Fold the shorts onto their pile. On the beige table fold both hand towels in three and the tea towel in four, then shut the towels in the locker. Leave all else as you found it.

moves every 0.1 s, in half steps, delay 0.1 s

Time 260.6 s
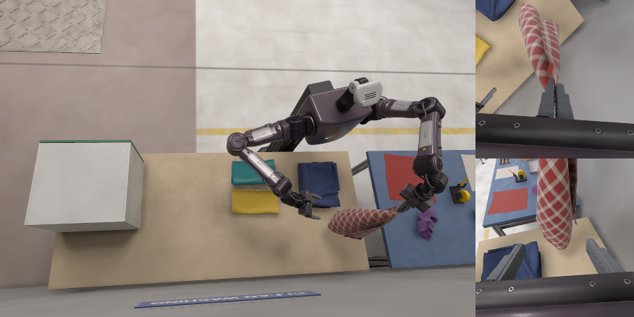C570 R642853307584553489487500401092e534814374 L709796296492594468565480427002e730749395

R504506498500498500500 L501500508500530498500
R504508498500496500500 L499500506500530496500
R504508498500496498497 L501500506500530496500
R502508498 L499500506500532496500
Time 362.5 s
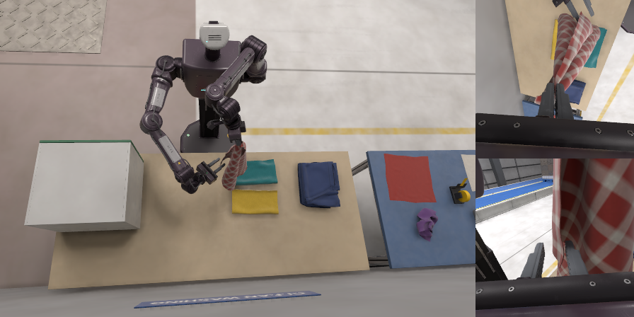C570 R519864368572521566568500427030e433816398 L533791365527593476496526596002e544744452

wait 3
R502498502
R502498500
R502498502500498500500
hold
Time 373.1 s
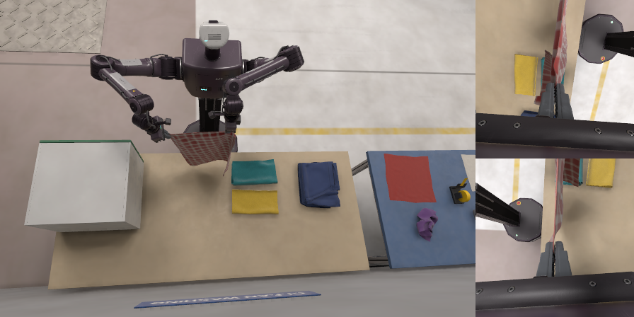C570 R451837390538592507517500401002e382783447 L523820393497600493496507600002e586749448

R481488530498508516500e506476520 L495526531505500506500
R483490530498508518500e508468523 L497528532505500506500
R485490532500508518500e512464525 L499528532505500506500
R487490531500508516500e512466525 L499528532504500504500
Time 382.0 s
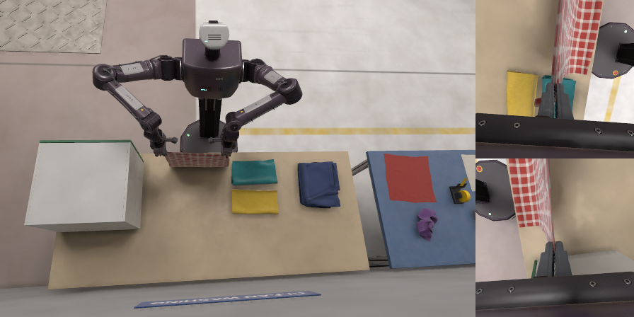C570 R444873379515598490505489401002e383789438 L520873382489599489496511599002e588770422

R498532474494502501500 L508532473494500499500
R500530474494502501500 L510532473494500499500
R500530476494500501500e504520482 L510530475494498497500
R500530478492500501500e504526482 L510530477494498497500
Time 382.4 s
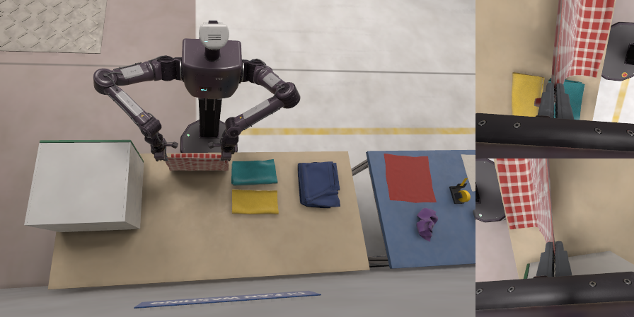C570 R445880373515598486504485401002e384792435 L520880376489598485496515599002e586774419

R498530478492500501500e504520484 L510528477492500497500
R500528476494500501500 L510530477492500497500e494528480
R500530474494502501500 L510530475494500499500e500536480
R500530474492502501500 L510530473494500499500e496534480
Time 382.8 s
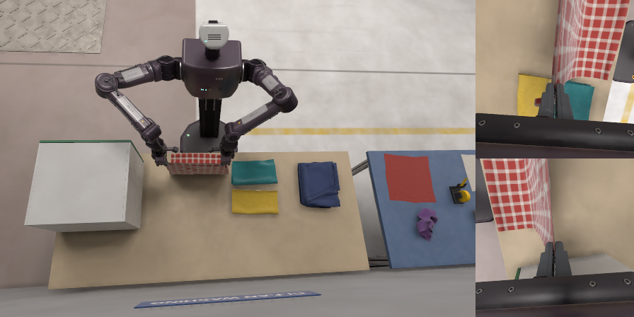C570 R445886368515597481504481402002e385796432 L521886371489597480496520598002e585778416

R500530474492500501500 L509530471494500497500
R500530474494500501500 L510530473492500497500
R497530472494500501500 L509530471492498499500e495532484
R499530470492500501500e510522479 L509530467492498499500e496544482
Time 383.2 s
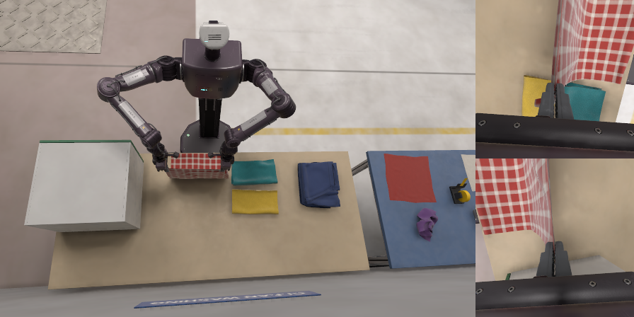C570 R445893361515596477504476403002e387798429 L521893364489596475496524597002e584784412

R499530468492502501500e508530481 L511530467494500497500e498550482
R499530468492502501500 L511530467494500497500e498548484
R499530470492500501500 L509530469492500499500e495540486
R500530474494500501500 L510530473492500497500e495538488
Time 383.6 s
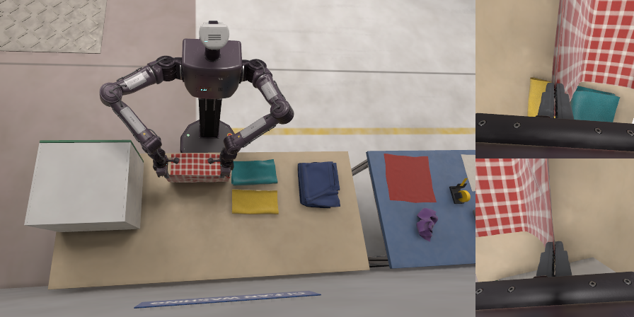C570 R446900354515595472504471404002e388803425 L521899357490595471496529596002e584793409

R498530480494500501500 L510528479492500497500e499542490
R497530486492500501500 L509528485492500499500
R497528494492502501500 L509528493494500499500
R498528502494502501500 L508528501494498497500
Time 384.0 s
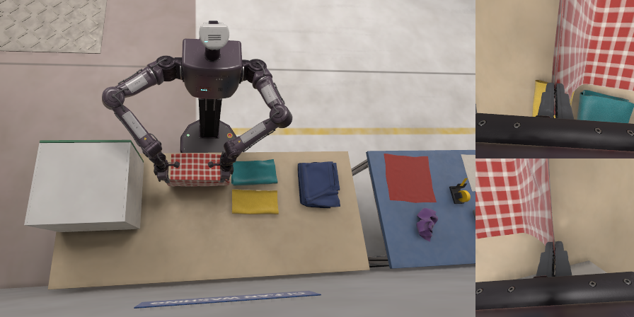C570 R446906350515593468505467406002e390806422 L521906353489594466497533594002e585801408

R497528512494500501500 L509528509494498497500
R496528518494500501500 L510528517494500499500
R498530526496502500500e491528509 L510528523
R499528530496502500500e487532515 L511528529496500498500
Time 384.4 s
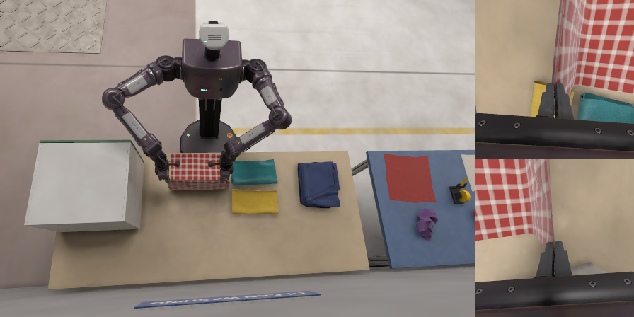C570 R446912352516592464505463407002e389809423 L522912355490592463496537593002e585804407

R497528534494500501500 L511528533494500497500
R500528538494500501500 L510528537
R498528540496502500500 L510528539496498498500e514534503
R498528540496502500500 L512528539494498499500e516534502
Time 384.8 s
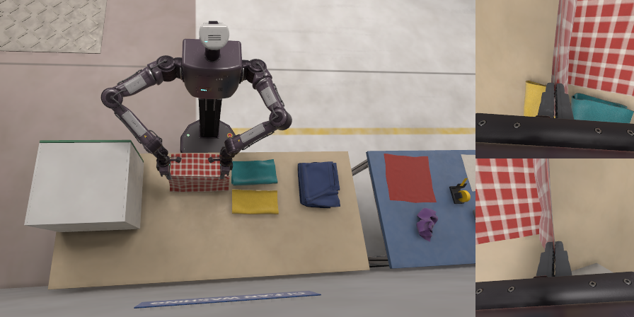C570 R446918359516591461504460408002e386814427 L522918362490591460496540592002e586808407

R500528540494500501500 L512528539e508526501
R500528538494500501500 L512528537496500496500
R497528536e490530521 L511528535496500496500e508532503
R497526534496502500500e492526519 L509528533494500497500e515540507
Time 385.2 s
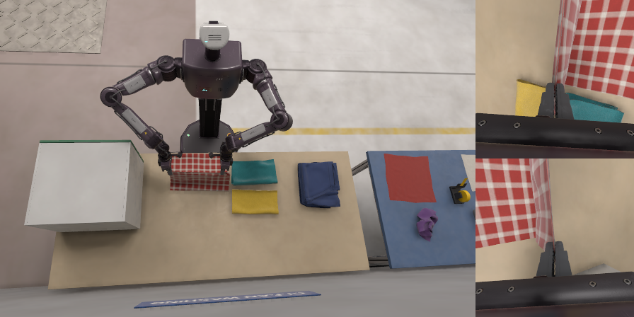C570 R447924367516589458504457410002e384817430 L522924370490590457496543590002e589814408

R497530534494502501500 L509528531494500499500
R497528532494500501500 L511528531496500498500
R497528532496500500500 L511528529496500498500e507530507
R497528530494502501500e495524515 L511530531494500497500e513538511
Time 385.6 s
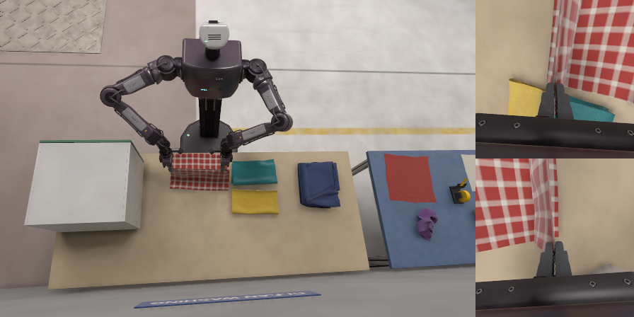C570 R447930374517588455504454411002e382821434 L523930377490588454496546589002e591821410

R497528530494502503500e495526515 L511530531e507534509
R497528532496500502500 L511528531496500498500e501526508
R497528532496500500500 L511528529494500499500e505528510
R497528532494502501500 L511528529494500497500e507534513
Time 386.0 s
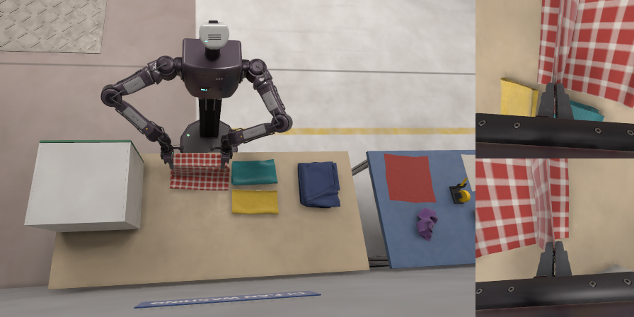C570 R447936380516587453504451413002e381826437 L523936383490587451496549587002e593828412

R497528532494502501500e498526516 L511528531496500496500e505532512
R497528532494500503500 L511528531496500498500e503528512
R495528533494500503500 L509528533494500499500e505530514
R495526531e501522510 L509528531e505532516
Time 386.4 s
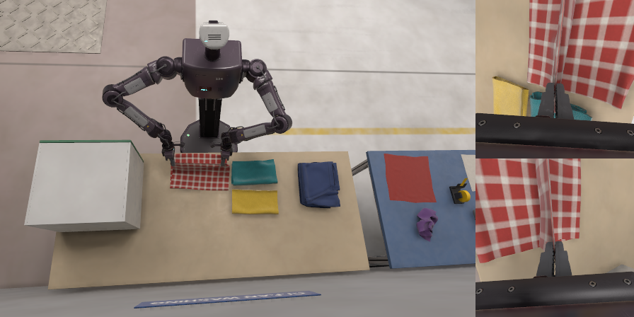C570 R448942387517585449504448415002e381830439 L523942390490585448496552586002e594834414

R495528533496502500500e500526516 L511528531496500498500e505530516
R497526532496502500500 L511526531496500496500e503530516
R497526534496502502500 L511526533496500496500e499528514
R495526535496500502500 L509528531496500498500e497526510
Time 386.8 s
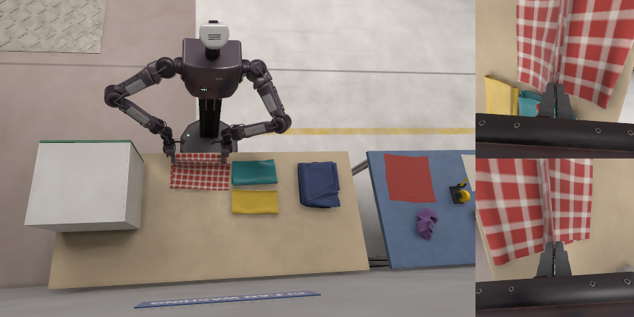C570 R448948393517583447503446416002e381835441 L524947396491584446496554584002e595841418

R495526535496500500500e505526512 L509528531496500498500e495526511
R495526533494502501500e504530518 L509526531494500499500e493526511
R497526534 L511526533e491526509
R497522532496500502500 L511524531496500496500e489526509
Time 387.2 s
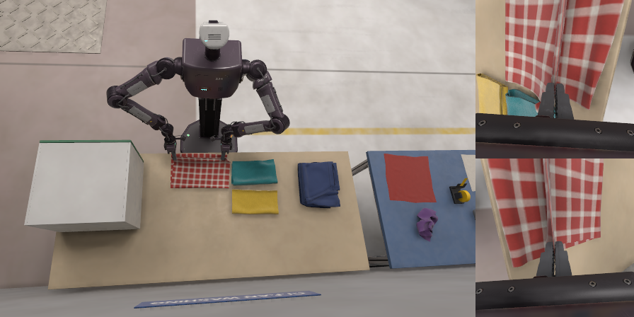C570 R448953400517582445503444417002e382840443 L524953403490582444496556583002e594846420

R494514521 L508514519
L509506507
R494502503
hold
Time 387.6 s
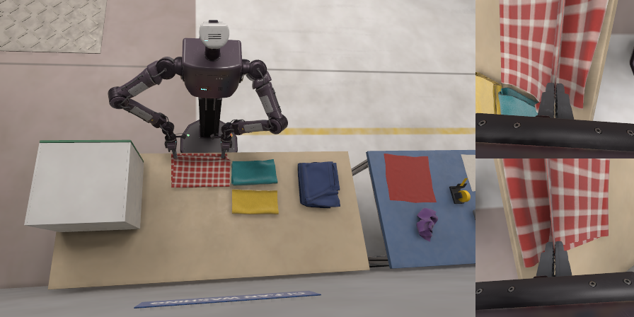C570 R448956403517581444504443418002e383843444 L524956407491581443496557582002e593849421

hold
hold
R493504509498502502500 L505504506
R493508513 L503508510498500498500e497514506
R493510515 L503510512e497516508
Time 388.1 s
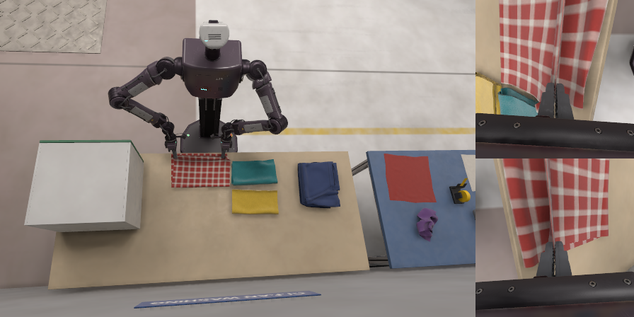C570 R448956404517581444503442418002e383843444 L524956407491581443496557582002e592850421

R495508515e501512512 L501508512498500498500e495516509
R495508515498500502500e500512516 L501508512e493516507
R493508515496500502500e501512512 L501508512496500498500e493514507
Re503508506 L501506508
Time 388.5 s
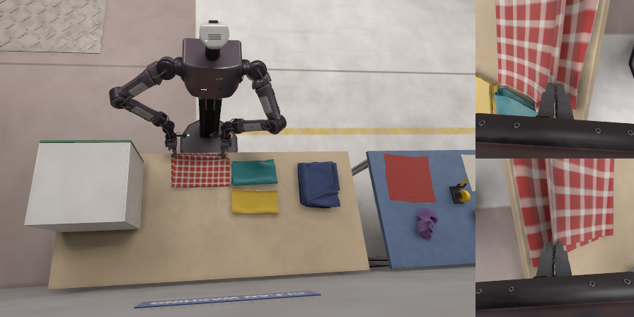C570 R448958406517581443504442419002e384845445 L523958409491581442496558581002e591853422

R496502504
hold
hold
R498498502500502500517 L506500501500500498516
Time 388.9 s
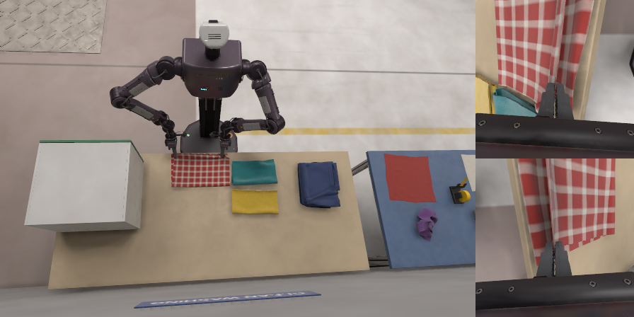C570 R448959407516580442504441419002e384846446 L523958410491580441497559581002e590854423

hold
L504500502
R500500502
hold
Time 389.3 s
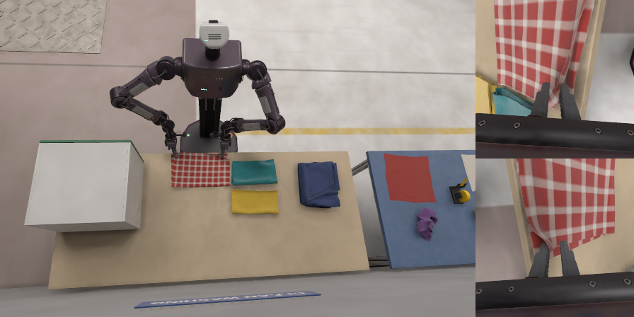C570 R447959407516580442503441419019e384846446 L523959410492580441497559581018e590854423

hold
hold
hold
hold
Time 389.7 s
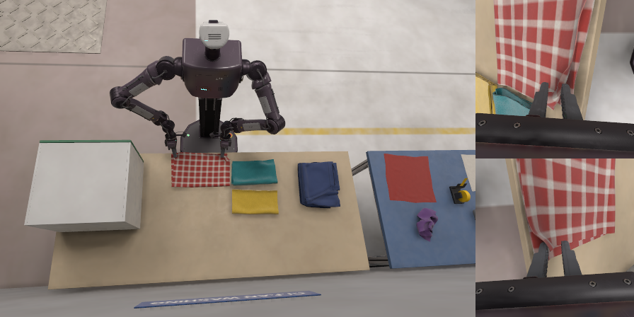C570 R447959407516580442503441419019e384846446 L523959410492580441497559581018e590854423

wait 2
L500500500
L500498502
R501492512 L501492512e507502505
R500484524 L502486524e509504509
R501480528 L501482528e509506509
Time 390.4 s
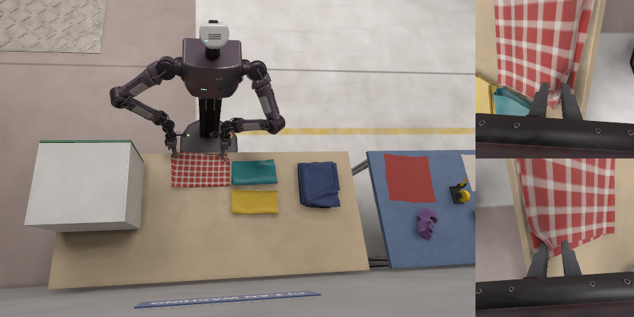C570 R447958408516580442503441419019e384846447 L523958411492580441497559581018e591854423

R503480528 L501480528e509504507
R500478524502500500500 L500478524502500500500e513504511
R500476522 L500476520502500502503e519502514
R502474520504498500500 L502474520504500502500e524502518
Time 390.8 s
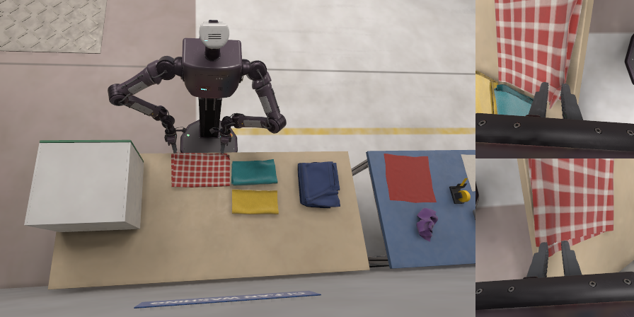C570 R447954414516581443503442419019e381844449 L523954416492581442497558581018e593855425

R502472520506500501503 L502474522506500499500e526502520
R502470518506500501500 L502472518504500500500e524498516
R502470516506500499500 L501470514504500502500e523492512
R501472510506500499500 L501470510506500501500e532490519
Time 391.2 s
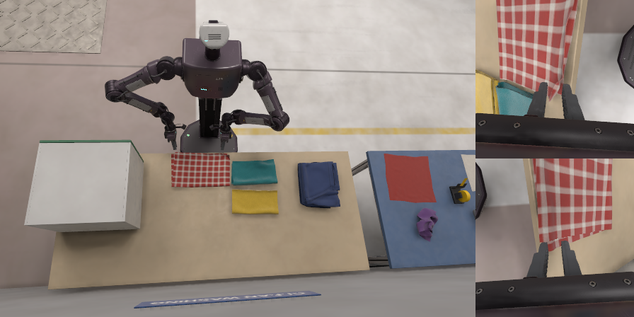C570 R447948417516583446504445417019e378839452 L523948420492583445497555583021e597855429

R502472504508500499503 L500470504508500499500e541494532
R502470502510500501500 L500472502510500499500e547498546
R500468502510500501500 L500472502512500501503
R502470500510500501500 L502470502512500501500
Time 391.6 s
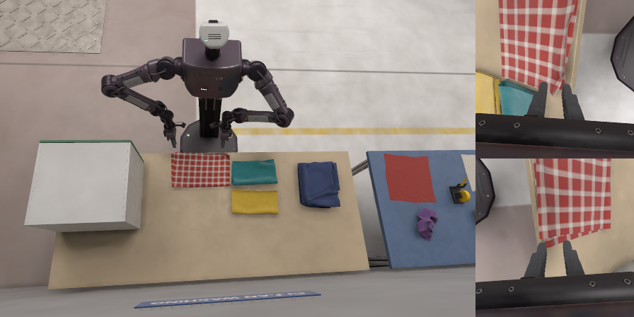C570 R447942418516586451504450413024e375833455 L523942421492586450497550587021e605854435

R502470498512500501500 L502468500510500501504
R502470498512500499500 L500468498510500501500
R502470496512500499503 L500470496510500501505e511532579
R501470494512500501500 L501470494510500501500e495542577
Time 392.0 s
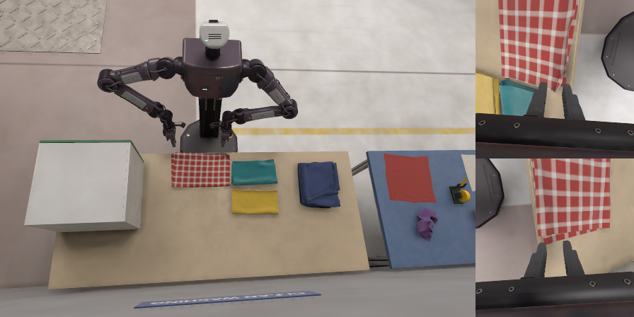C570 R447935418516590459504458409024e373826458 L522935421491590458497542591025e613858451

R501470492510500501500 L501470490510500501500e475554575
R501472492510500501500 L503472486510500499500e449568577
R501472490510500501500 L500470484508500499500e417580582
R501476490508500499500 L505478489508500499500e407574579
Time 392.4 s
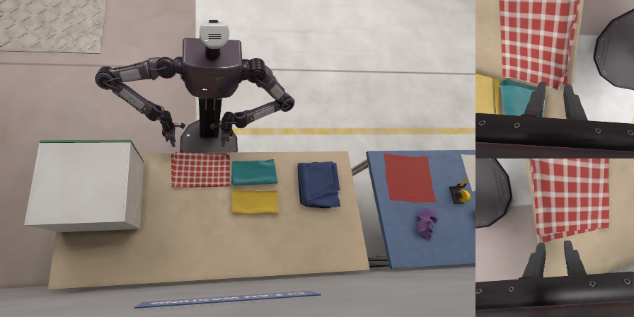C570 R447929416515593466504465406027e373823459 L522929419490593465497534594026e608869467

R500488496 L508492495e438542548
L504498500e477514514
Le492504501
hold
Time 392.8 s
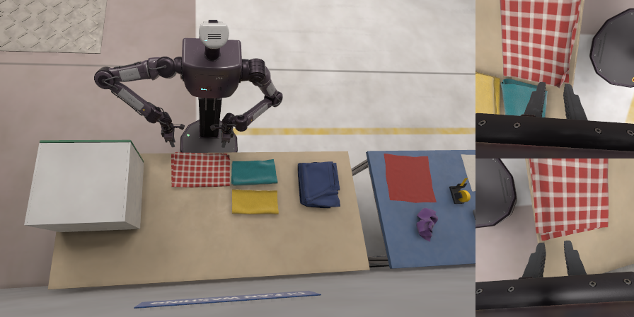C570 R447926414515594470503469405027e373822458 L523926417490595469496531595026e596878478

hold
hold
R502500500
hold
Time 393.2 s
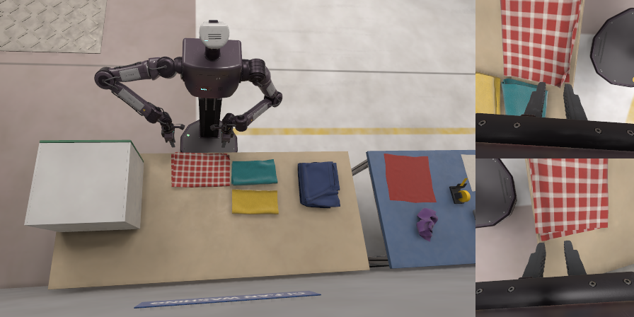C570 R447926414515594470504469405027e373822458 L523926417490595469497531595026e595878478

hold
hold
L510514481502500500494
L518530460502500500486
L522536454504498500500
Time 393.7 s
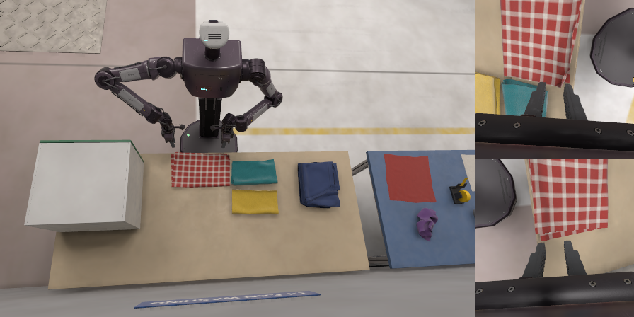C570 R447926414515594470504469405027e373822458 L524927415491595469497530595026e596878477

L522536458504500500481
L517534464502500502500
L515536470502500502493
L512536479504500500500
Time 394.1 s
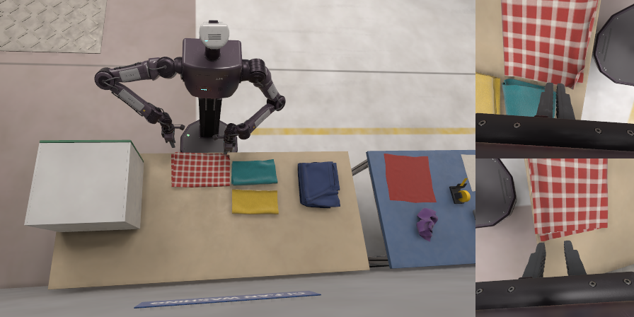C570 R447926414515594470504469405027e373822458 L528935405491596472496528596005e600875470

L509536485
L505540491502500502500
L505544493502500502500
L504548496502500500500
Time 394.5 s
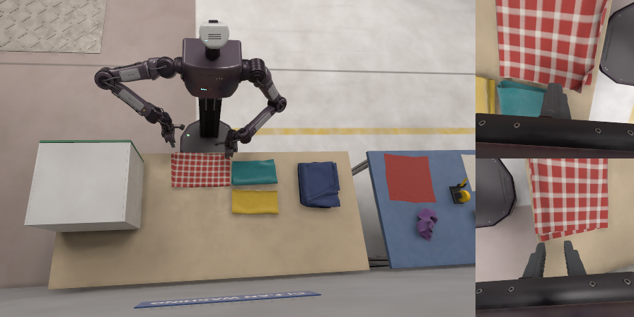C570 R447926414515594470504469405027e373822458 L530944401491596474496525597000e600874467

L504548496502500500500
L502544496502500502500
L502540498504500502500
L502532500
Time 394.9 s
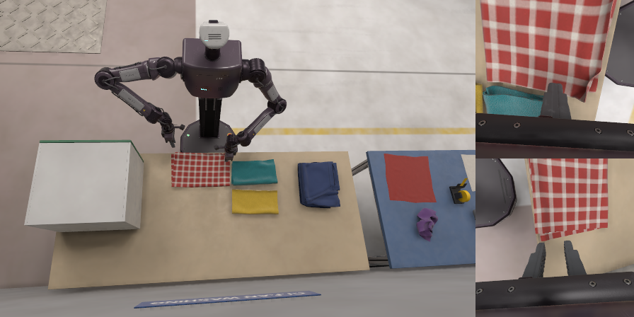C570 R447926414515594470504469405027e373822458 L530955400490597476496523597000e600875465

L502522500502500500500
L503514506
L501508510502500500500
L500504516
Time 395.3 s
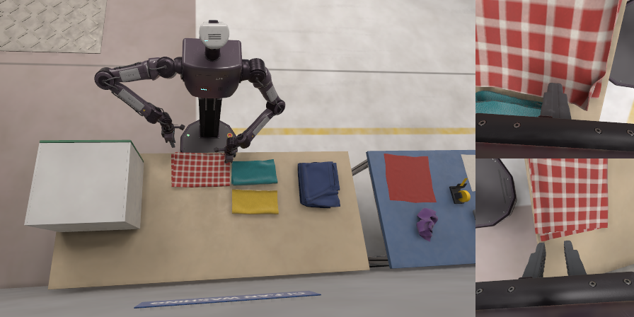C570 R447926414515594470504469405027e373822458 L530960400491597479496521598000e598875464

L500502522502500500500
L501502528
L501502530502500502500
L503502530
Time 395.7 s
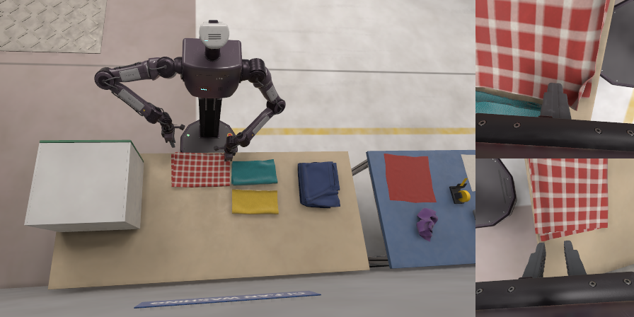C570 R447926414515594470504469405027e373822458 L530961404491598480496520598000e599875465

L501502528502500500500
L501502528504500500500
L501500528
L501498528502500500500
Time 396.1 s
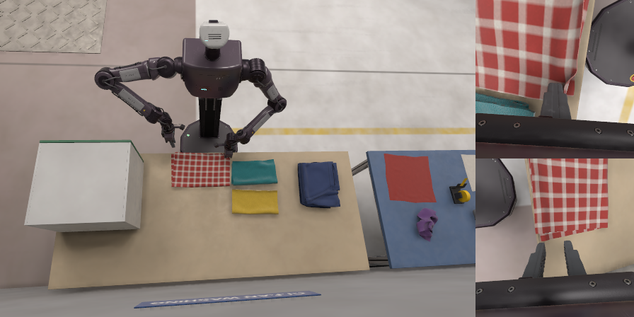C570 R447926414515594470504469405027e373822458 L530962410490598482496517598000e600875468

L501500530
L501500530502500500500
L501498528
L500498522502500500500
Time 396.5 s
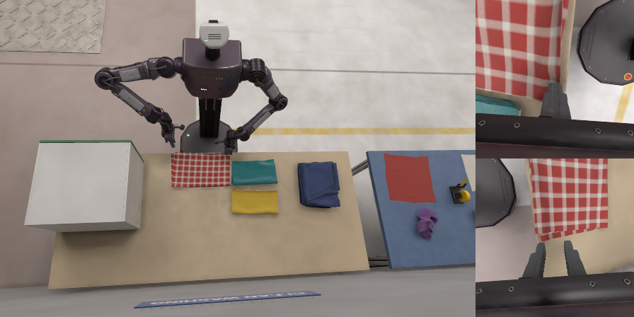C570 R447926414515594470504469405027e373822458 L530962416490598484496516599000e602874471

L500500516502500500510
L501498510502502500506
L503492506502504500508
L502482502502504500500
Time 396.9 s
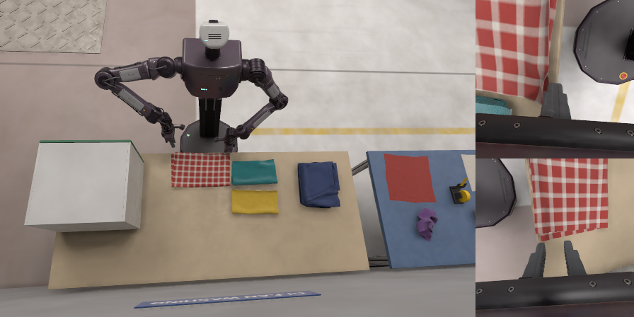C570 R447926414515594470504469405027e373822458 L529961420490598485497515599000e602874472

L502474500502504500510
L500464500502504500500
L500454500502504500503
L502446500502506500500
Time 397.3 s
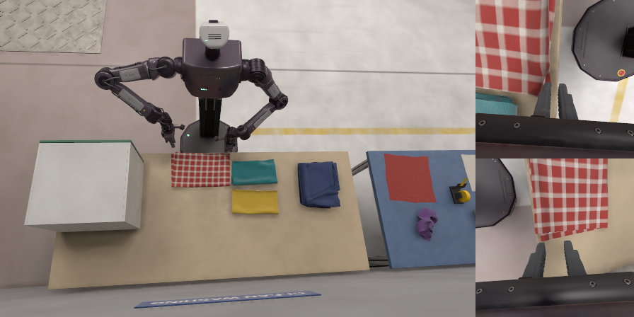C570 R447926414515594470504469405027e373822458 L529956419490599487500513599010e602874472

L502442500504506500503
L502438498e474514484
L504440496502504500500e481508468
L504462498e489504471
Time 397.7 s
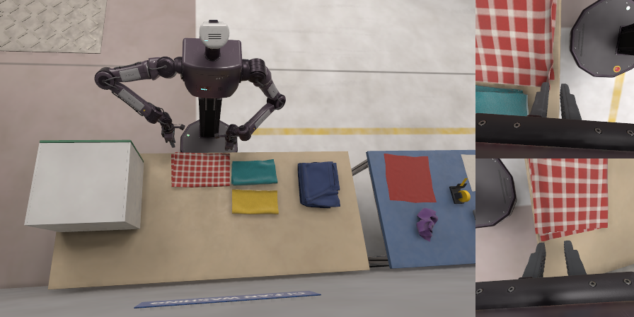C570 R447926414515594470504469405027e373822458 L530943419490599489503511599016e599876472

Le493502485
hold
hold
R525500484506506499503 L499494470502506500504e505484443
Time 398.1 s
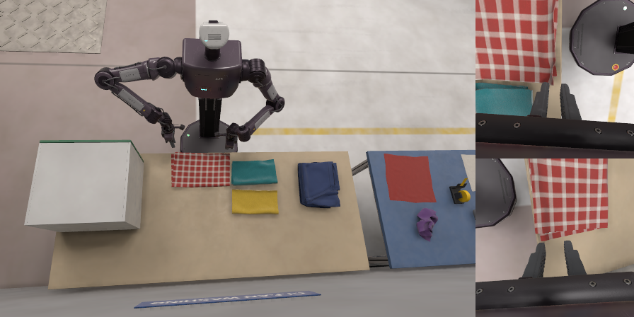C570 R447926414515594470504469405027e373822458 L530938418489599490505511599016e598876468

R547502463510514499504 L498488438504514500507e508468397
R556502451512518499500 L500486420504516500500e504460393
R556502451512520499500 L500488420504514502510e498462410
R556500457512518497500 L499486426504514502500e491464423
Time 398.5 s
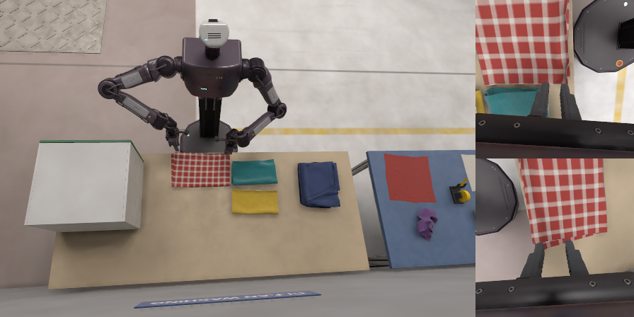C570 R455927407514596474495474403031e378828444 L529937407489599493513509599016e599871452

R555500463512518497503 L498484432504516502504e483466427
R553500463512518499500 L496482432504516502500e481462429
R554502459512518499500 L497484430504514500504e479456430
R554502455512518497500 L499486426504514500500e475450430
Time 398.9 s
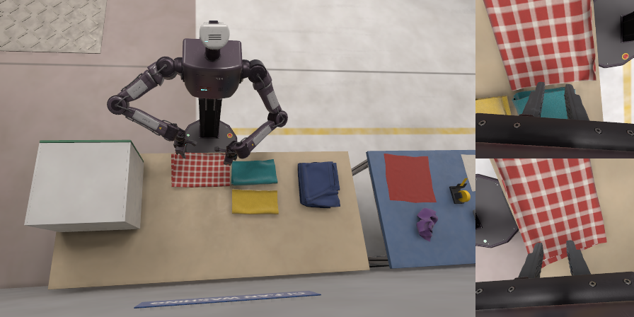C570 R467927398512597481481484403034e389834427 L529934391488599498524505597029e597863436

R554502453512518497504 L499486424504514502503e472448434
R554502455510518497500 L497484426504516502500e466446437
R554500457510518497500 L497484428502516502503e460446439
R552500459512518499500 L497484428502514502500e450444440
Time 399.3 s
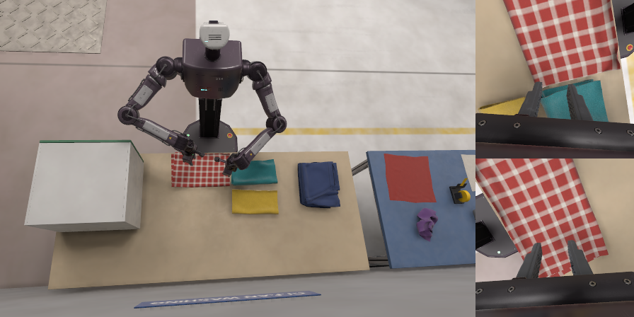C570 R479928387512599488468493406038e402837416 L529931374487599503535502594036e591852421

R549500461510518499500 L498484434502512500500e443448447
R530500477506510497500 L498488458500508500500e459466468
R510500495
R500498504
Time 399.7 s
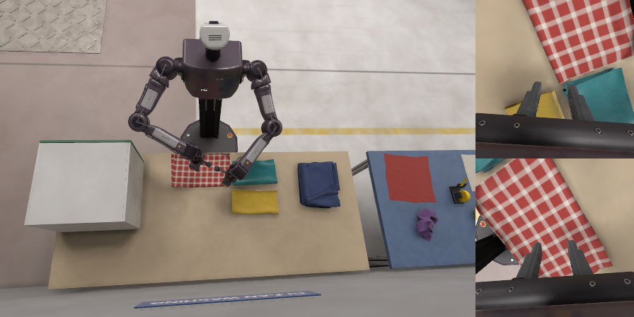C570 R489929379513599494457500410038e414839410 L528929360487599506543500590039e582842411

hold
hold
hold
L500500500
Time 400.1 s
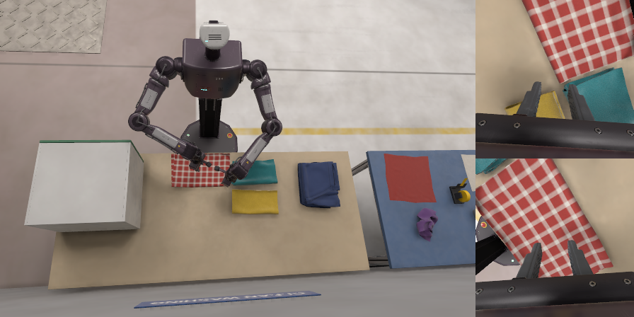C570 R489928379513599494457500410038e414839410 L528928360487599505543501590039e582841412

R498500500 L500500500
hold
hold
hold
